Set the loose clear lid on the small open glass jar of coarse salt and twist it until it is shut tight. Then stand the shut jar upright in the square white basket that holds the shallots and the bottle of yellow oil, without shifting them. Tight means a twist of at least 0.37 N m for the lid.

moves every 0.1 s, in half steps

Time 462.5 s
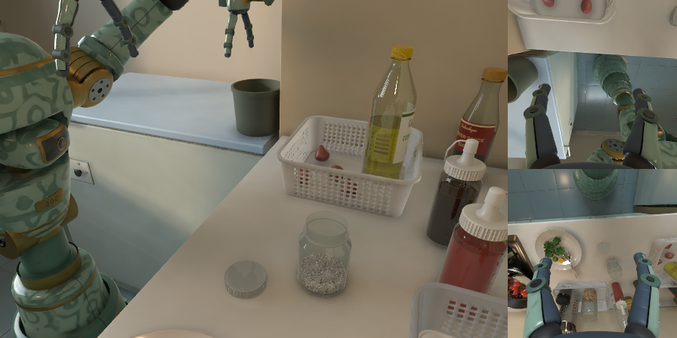C529 R459517345500600500540500592083t500451596i500549597e404490318 L493528418500600500460500408083t500550596i500451597e453504464

R496498498t500501500i500499500 L496498498
R498498498500498500500t500505500i500495500 L497498494498502496500
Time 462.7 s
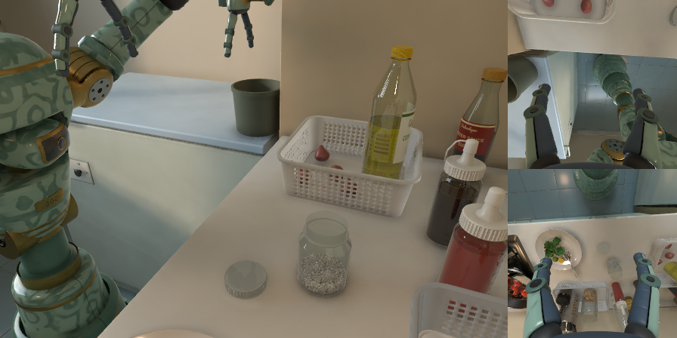C529 R459517345500600500540500592083t500451596i500549597e404490318 L493528418500600500460500408083t500550596i500451597e453504464

R502500500500494500500 L501498488493504491500
R510500499500488500500t500503501i500498501 L504502476486506483500e511518505
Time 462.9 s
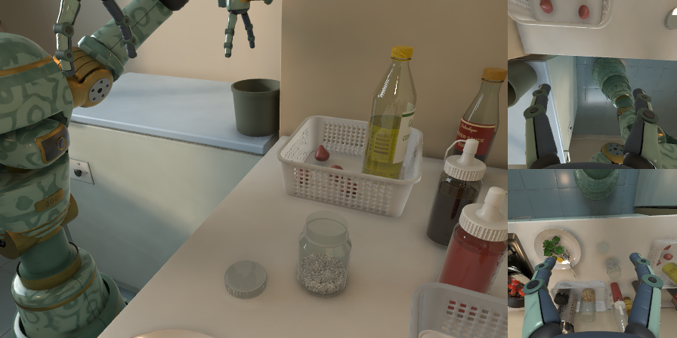C529 R460517345500600500537500593078t500455597i500544597e404490318 L493528416504600497458499409083t500550596i500451597e453504464

R520500498500482500500t500513502i500481502 L508506461482510476500e517528508
R528508495500478500500t500501500i500499500 L515514446477510472500e518526502
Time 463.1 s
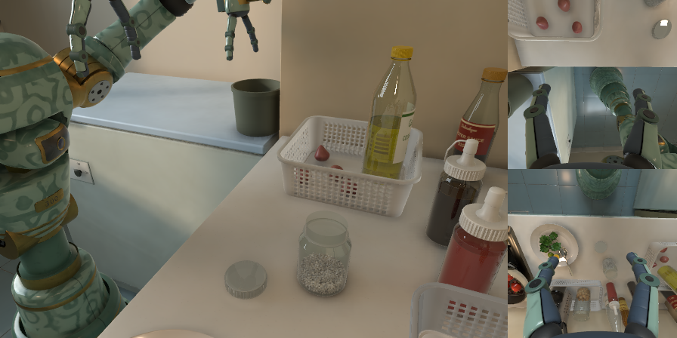C529 R463518345499600500530500595065t500461598i500537599e407491319 L495529411514598489454496411083t500550596i500451597e455507465

R536518495500478500500t500512501i500479501 L519524430475512470500
R542532494500478498500t500494498i500508498 L522536418475512470500
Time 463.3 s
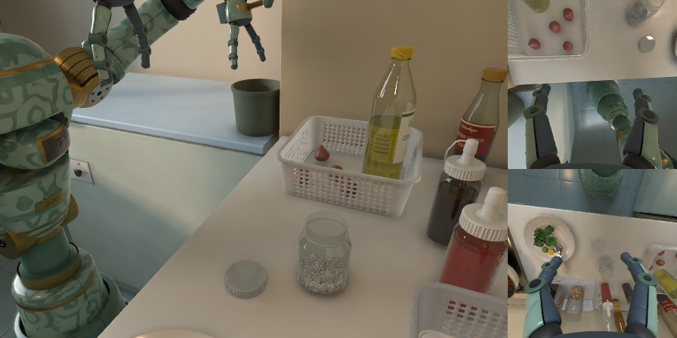C529 R467520344499600500523500597058t500464598i500532599e410493319 L498532403523595479450493414083t500550596i500451597e456509465

R546546496500478498500 L524548411477512470500
R546562496500478500500 L524558411477512470500
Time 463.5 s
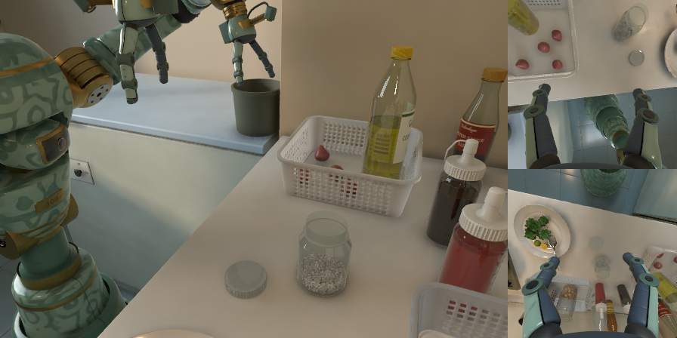C529 R472526344500600500514500599072t500457597i500540598e414495320 L501538394532590470446492416083t500550596i500451597e459511463

R546574494500480500500e542534502 L524566413477510470500
R546582494500480500500e540538502 L524570413477510470500
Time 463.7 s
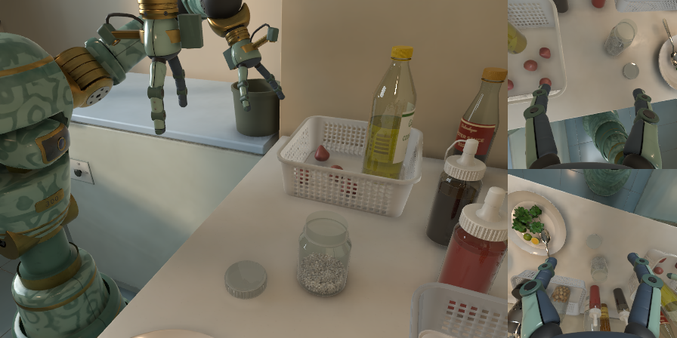C529 R478534343500600500507500600076t500456596i500543597e418499320 L504545385541583462442491419083t500550596i500451597e462512460

R546586496500480500500e543544504 L524570413475512472500
R546588496500478500500e545550508 L524570415475512472500
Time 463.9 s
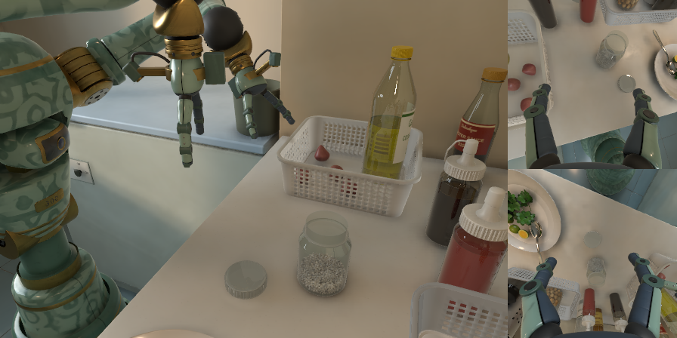C529 R482541343499600500501500600077t500456596i500543597e423503320 L506551378545577455438490422083t500550596i500451597e465514456

R546590496500478498500e545554510 L524572417477512470500e541546450
R542590494500478498500e543558510 L521574424477512468500e544578458
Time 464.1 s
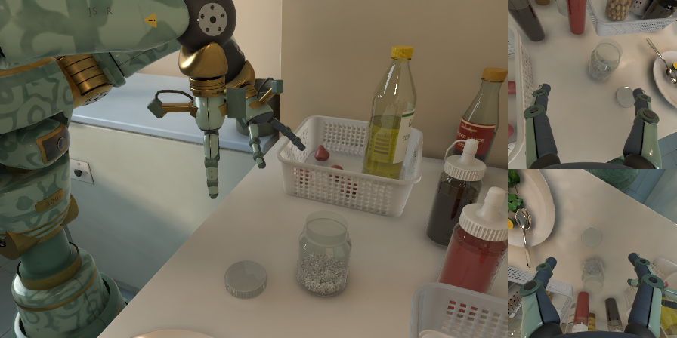C529 R488554342500600500491500600077t500456596i500543597e427509321 L510560366552565445433491426083t500550596i500451597e469519451

R538590494500478500500e539560512 L516574436475512468500e542608472
R530588497500478500500e537558513 L512570457475512470500e525622488
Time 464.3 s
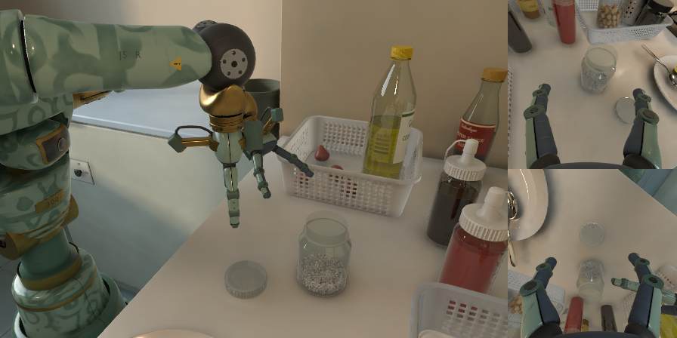C529 R492561342500600500485500599077t500456596i500543597e431515322 L511566361555557439430492429083t500550596i500451597e474530448

R522586498500480500500e529554509 L507568473475512470500e512624501
R512578499500480498500 L503562488475512468500e495622509
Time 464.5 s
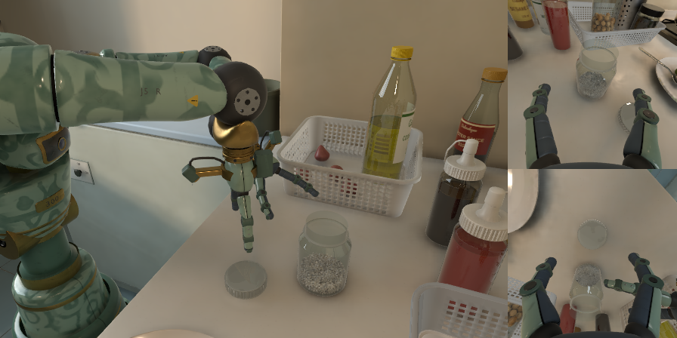C529 R495573342499600500476500597077t500456596i500543597e434520322 L513575357558542430425493434083t500550596i500451597e475542448

R504566500500478498500 L498554496477512468500e481620514
R500548500500480500500 L496540500479510472500e473606513
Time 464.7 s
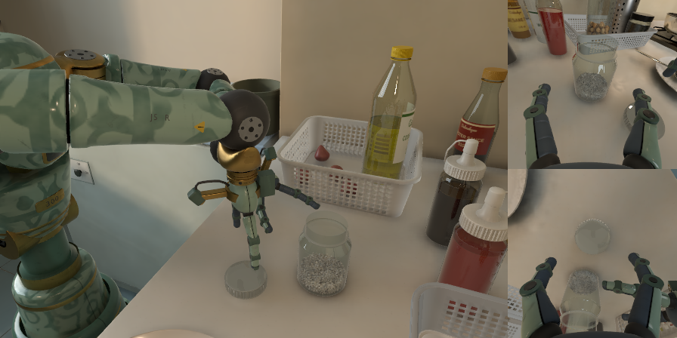C529 R495578342500600500470500595077t500456596i500543597e435524322 L513579357559532425422496437083t500550596i500451597e473555450

R498534498500482500500 L496530502482508476500e471590507
R496518498500488500500 L496518500488506483500e478562500
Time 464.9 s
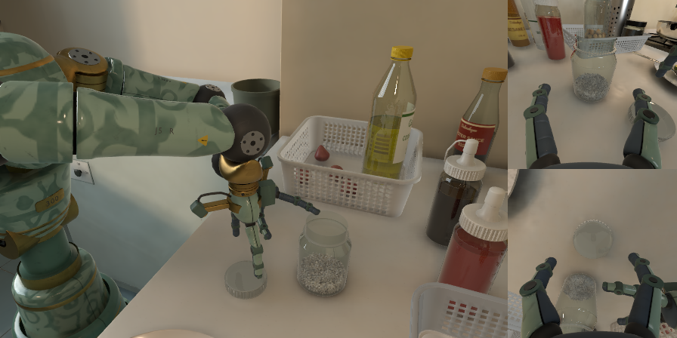C529 R496582342500600500463500593077t500456596i500543597e436526322 L513582357559521422420498440083t500550596i500451597e470564451

R496508498 L498508500e488534497
L498500500498502496500e496514496
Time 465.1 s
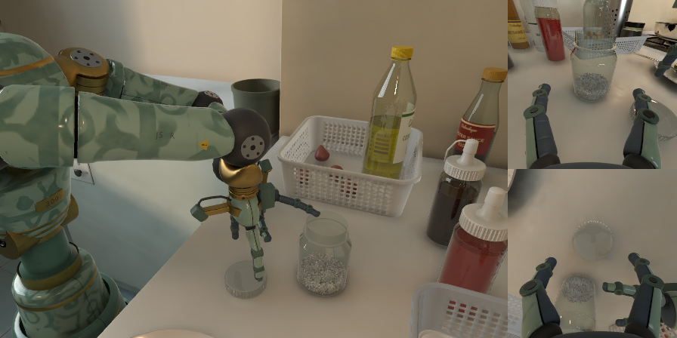C529 R496583342500600500461500592077t500456596i500543597e436527322 L513583358558518421419500441083t500550596i500451597e468568451

hold
L496500498500500500500
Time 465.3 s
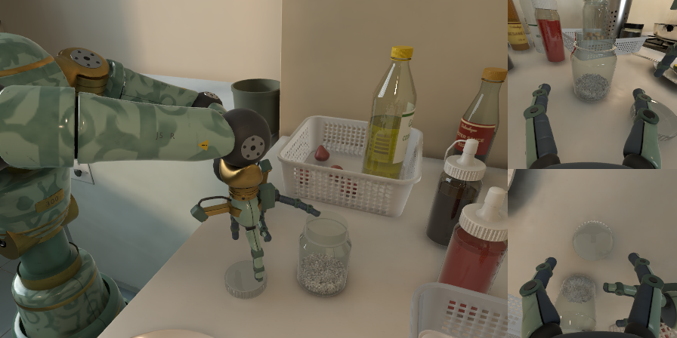C529 R496583342500600500461500592077t500456596i500543597e436527322 L513583358558517420419500441083t500550596i500451597e468569452

hold
hold
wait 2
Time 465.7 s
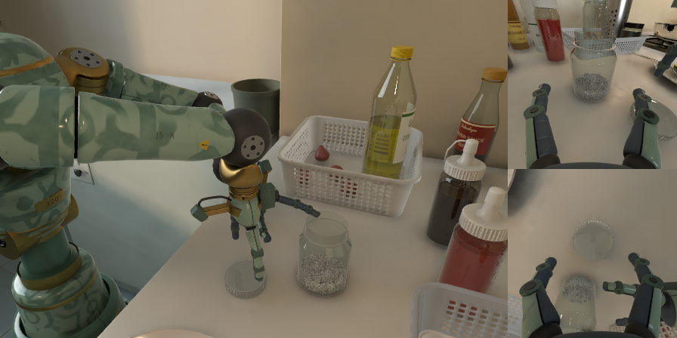C529 R496583342500600500461500592077t500456596i500543597e436527322 L513583357558517420419500441083t500550596i500451597e468569451

R492496499 L496496498
hold
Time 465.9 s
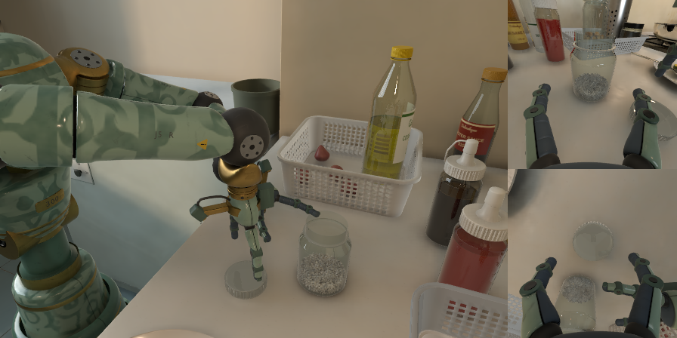C529 R495583342500600500462500592077t500456596i500543597e436527322 L513583357558517420419500441083t500550596i500451597e468569451

hold
L496498500
hold
R496500500 L498498498
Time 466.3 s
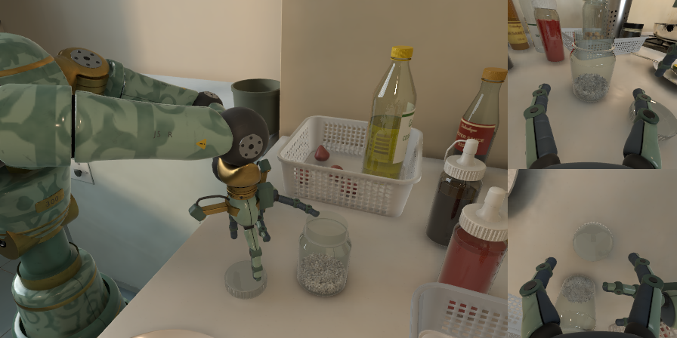C529 R495583342500600500462500592077t500456596i500543597e436526322 L512583357558517420419500441083t500550596i500451597e468569452

R496510500 L507500485
R498522500 L519504470e506516461
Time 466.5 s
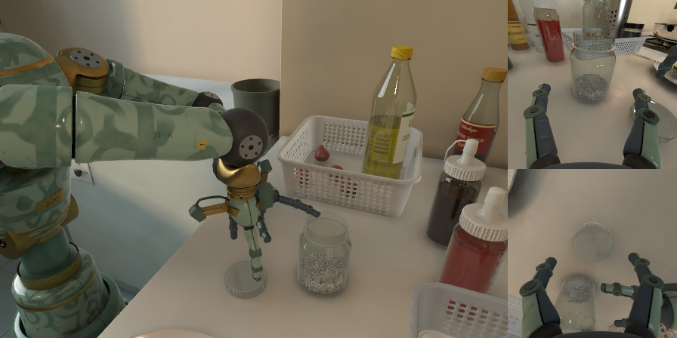C529 R495584342500600500462500592077t500456596i500543597e436527322 L513583356558517420419500441083t500550596i500451597e469569450

R498536500 L532508455e507524443
R496542500 L537510446e508524431
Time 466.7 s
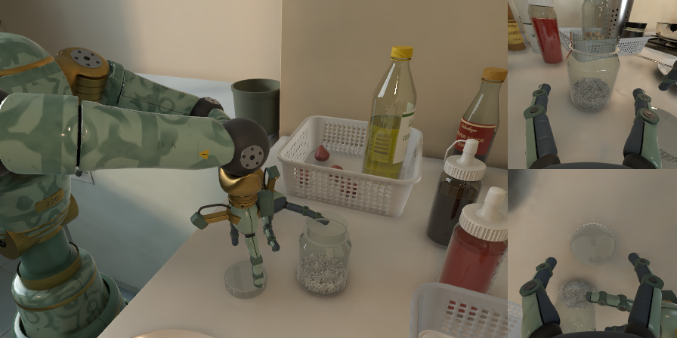C529 R495587342500600500462500592077t500456596i500543597e437529322 L517584352558517420419500441083t500550596i500451597e469572445

R496536500 L531508451e506518437
R496526500 L521506464e501512452
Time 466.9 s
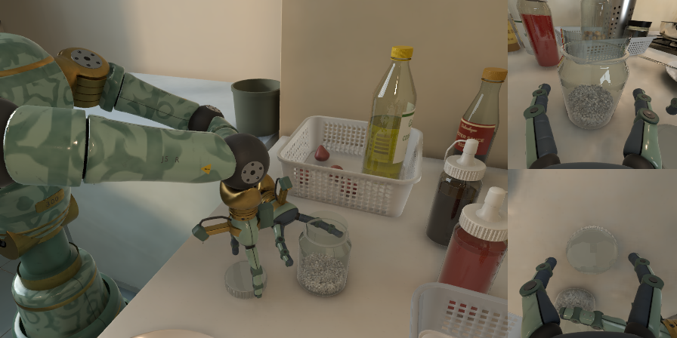C529 R495592342500600500461500592077t500456596i500543597e437531322 L521585346558517420419500441083t500550596i500451597e470574438

R496514500502500498500 L512502481e499508468
R496506500 L503500492e498506482
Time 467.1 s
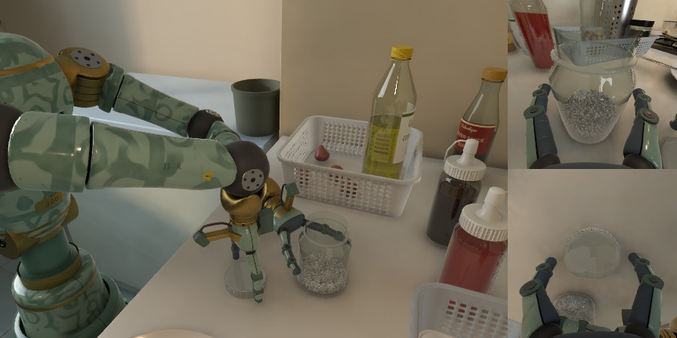C529 R495594342500600500461500592077t500456596i500543597e437532322 L522586344558517420419500441083t500550596i500451597e470575435

L500498496
hold
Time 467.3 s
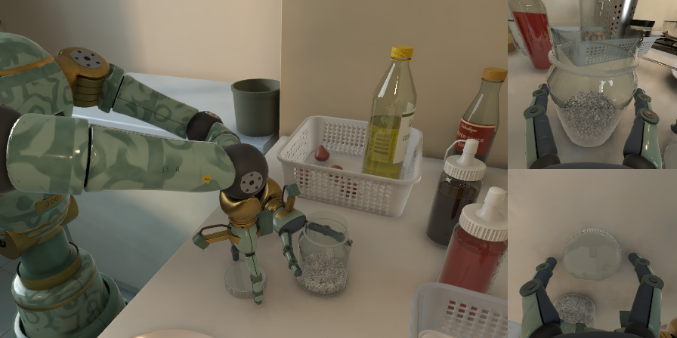C529 R495594342500600501461500592077t500456596i500543597e437532322 L523586343558517420419500441083t500550596i500451597e470575434

hold
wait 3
L496500502
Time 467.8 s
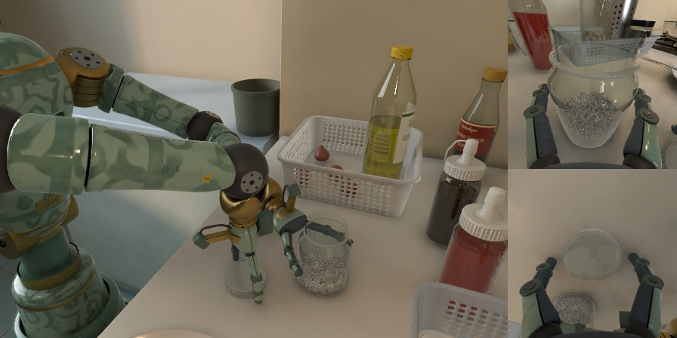C529 R495594342500600501461500592077t500456596i500543597e437532322 L523586343558517420419500441083t500550596i500451597e470575434

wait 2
L498498500
hold
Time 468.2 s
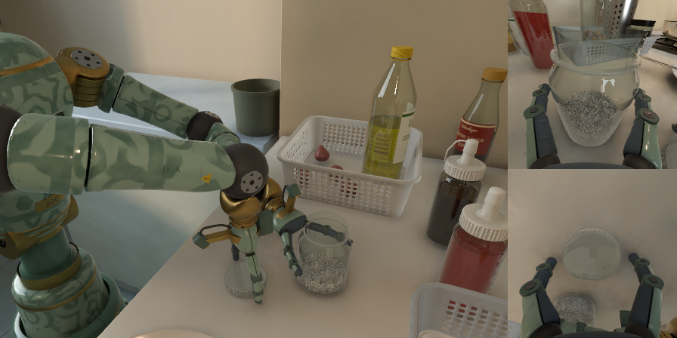C529 R495594342500600501461500592076t500456596i500543597e437532322 L523586344558517420419500441083t500550596i500451597e470575435

Rt500506500i500496499 Lt500496500i500505500
Lt500495500
Rt500505500i500496500 Lt500495500i500505500
Rt500503500i500495500 Lt500496500i500504500
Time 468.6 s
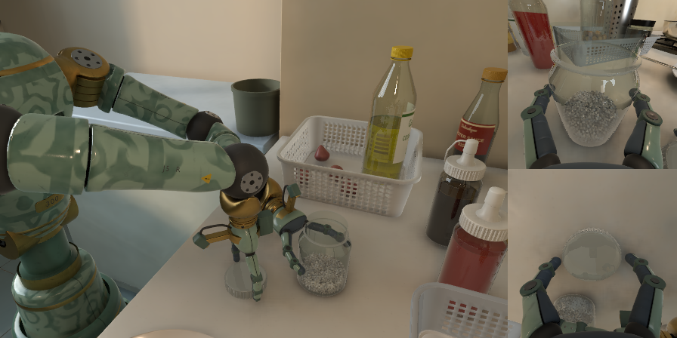C529 R495594342500600501461500592067t500462596i500539597e437532322 L523586344558517420419500441077t500544597i500456597e470575435

Ri500494500 Lt500496500i500504500
Rt500502500 Li500504500
Rt500502500i500495500 Lt500497500i500504500
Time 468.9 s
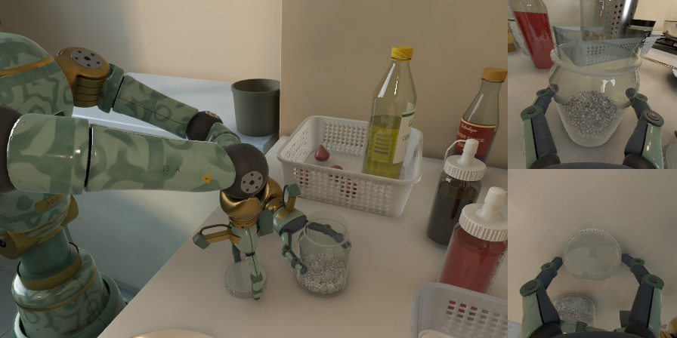C529 R495594342500600501461500592061t500463596i500535597e437532322 L523586344558517420419500441072t500542597i500459597e470575435

Rt500503500i500494500 Li500504500
Rt500503500 Lt500497500i500499500
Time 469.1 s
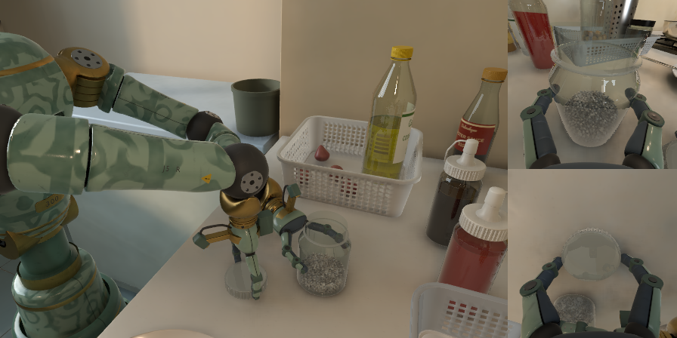C529 R495594342500600501461500592058t500464596i500533596e437532322 L523586344558517420419500441069t500540596i500461597e470575435

Rt500507501i500488500 Lt500493501i500512501
Rt500522498i500467492 Lt500478500i500535496
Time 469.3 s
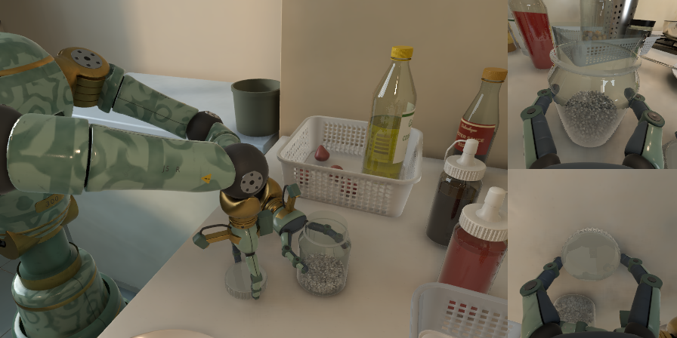C529 R495594342500600501461500592056t500465596i500532597e437532322 L523586344558517420419500441066t500539597i500462597e470575435

Rt500536491i500453478 Lt500464494i500552482
R496496498t500538488i500452474 Lt500461491i500554477
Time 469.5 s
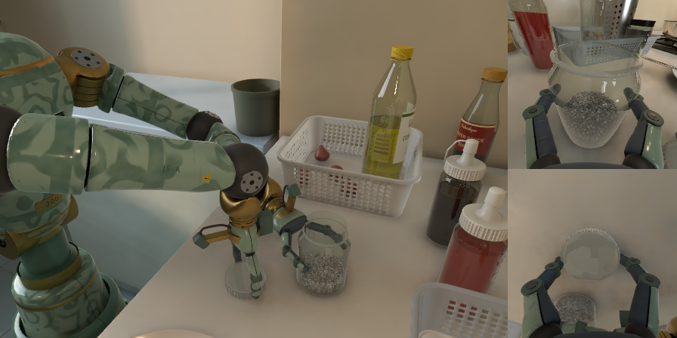C529 R495594342500600501461500592054t500465597i500530597e437532322 L523586344558517420419500441063t500537597i500464597e470575435

R496482498500490500500t500540485i500452471 Lt500461490i500553476
R496462500500480500500
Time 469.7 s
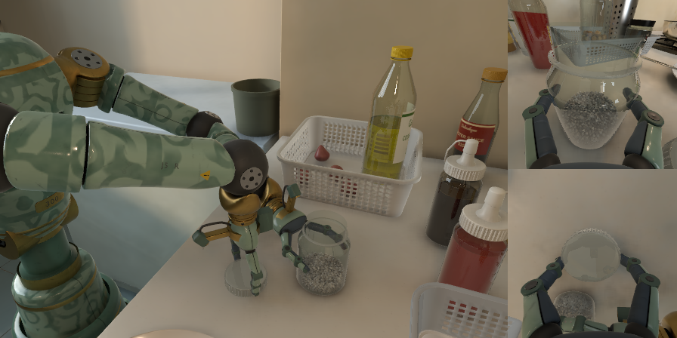C529 R495593342500600501459499591053t500466596i500530597e437532322 L523586343558517420419500441062t500537597i500463597e470575435

R498432500500472500500t500539486 Li500553476
R498410500500468500500
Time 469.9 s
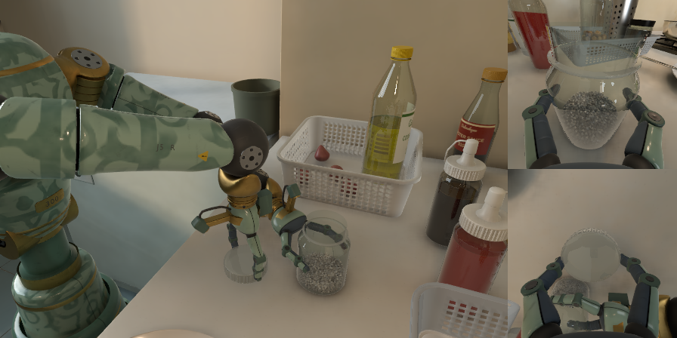C529 R495584342500600501448499585053t500466596i500530597e436529321 L523586344558517420419500441063t500536596i500463597e470575435

R498400500500464500500e495460511 L494494501
R502402502500464500500e498462520 L488492501
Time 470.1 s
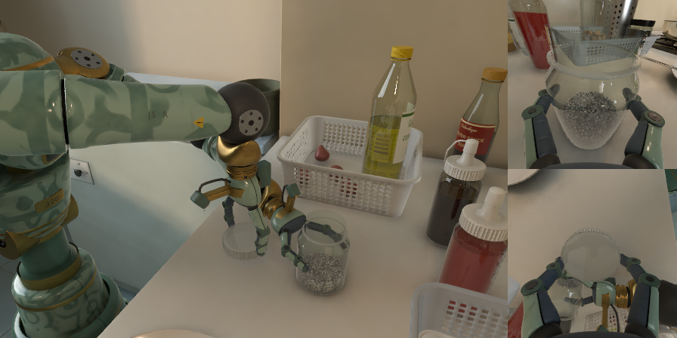C529 R496573342500600501437499577053t500466596i500530597e435524322 L522586344558517421419500441063t500536596i500463597e470575435

R507422507500464500500 L470492503
R509446509500466500500 L450492505e485524511
